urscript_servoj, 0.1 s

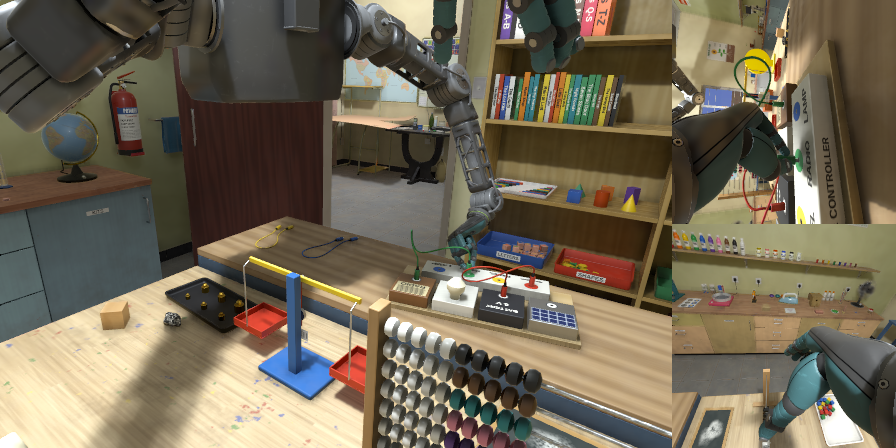R joints 59 46 -36 105 -123 82 -120, 616 -205 565, 10 44 -89, 98 -19 1, 96, tips 15 -12 123, 21 106 124, 4 106 125, -13 107 122. L joints 18 72 -83 71 -4 60 -26, 283 420 69, 59 -41 -69, 47 87 -11, 0, tips 12 -38 124, 16 -58 125, 7 -45 62, -10 -43 56. Torso joints 570. Base. Camera 801 -549 539, -69 64 -33, 68 74 2
servoj([1.0360, 0.8004, -0.6286, 1.8280, -2.1445, 1.4271, -2.0991]) # right
rq_move(0) # right
set_thumb([0.015, -0.012, 0.123]) # right
set_index([0.021, 0.106, 0.124]) # right
set_middle([0.004, 0.106, 0.125]) # right
set_ring([-0.013, 0.107, 0.122]) # right
servoj([0.3164, 1.2631, -1.4555, 1.2431, -0.0689, 1.0442, -0.4588]) # left
rq_move(255) # left
set_thumb([0.012, -0.038, 0.124]) # left
set_index([0.016, -0.058, 0.125]) # left
set_middle([0.007, -0.045, 0.062]) # left
set_ring([-0.010, -0.043, 0.056]) # left
set_torso([0.570])
set_base([0.000, 0.000, 0.0000])

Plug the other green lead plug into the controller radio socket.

servoj([1.0369, 0.8003, -0.6284, 1.8275, -2.1442, 1.4276, -2.0996]) # right
servoj([0.3177, 1.2591, -1.4557, 1.2391, -0.0704, 1.0412, -0.4576]) # left
set_thumb([0.016, -0.052, 0.119]) # left
set_index([0.018, -0.042, 0.119]) # left
set_ring([-0.010, -0.042, 0.057]) # left
